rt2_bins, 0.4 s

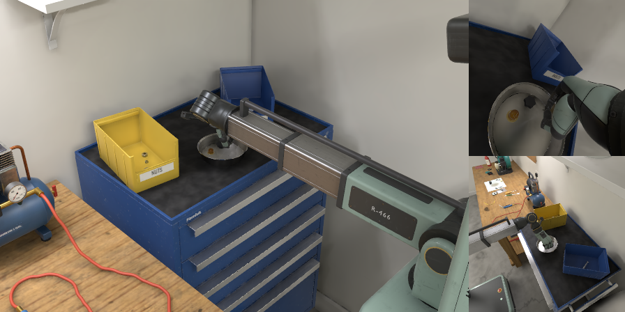R 798 -102 39, -6 -13 -99, 33 -94 10, 0, tips 17 38 106, 19 51 108, 6 43 69, -10 41 61. Camera -259 928 973, 59 -59 -55, -70 -71 0

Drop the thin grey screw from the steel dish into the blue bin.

0 128 128 152 128 128 128 255 128 128 128 128 128 128 128 128 128 128 128 128
